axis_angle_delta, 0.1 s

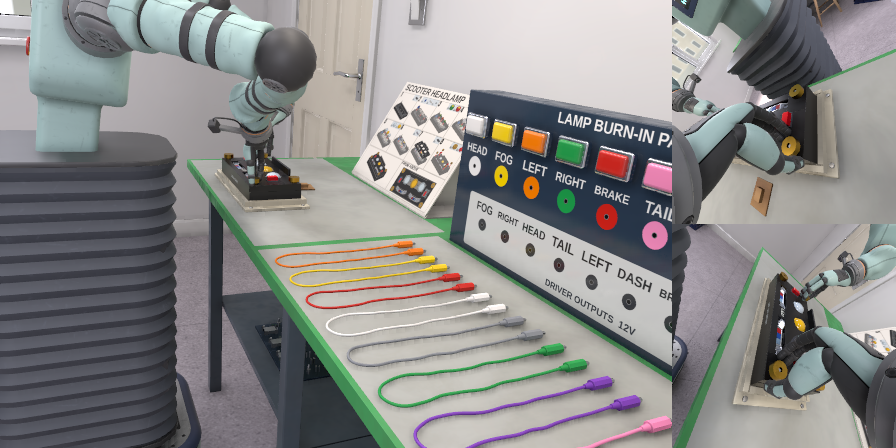R 347 -77 66, 1 -1 -100, 43 90 0, 34, tips 12 16 104, 18 63 106, 4 62 106. L 441 174 67, 1 0 -100, 79 61 0, 33, tips 12 -16 105, 18 -62 106, 3 -62 105. Base. Camera 14 -1279 381, 39 87 -31, 92 -39 7

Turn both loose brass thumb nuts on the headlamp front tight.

right position: 0.0 0.0 0.0; rotation: 0.01 0.04 1.00 14.6; gripper: 3.4; thumb: 0.0 -0.1 0.0; index: 0.0 -0.1 0.0; middle: 0.0 0.0 0.0
left position: 0.0 0.0 0.0; rotation: -0.02 0.00 1.00 24.2; gripper: 3.3; thumb: 0.0 0.0 0.0; index: -0.1 -0.1 0.0; middle: 0.0 0.0 0.0
base: 0.0 0.0 0.0
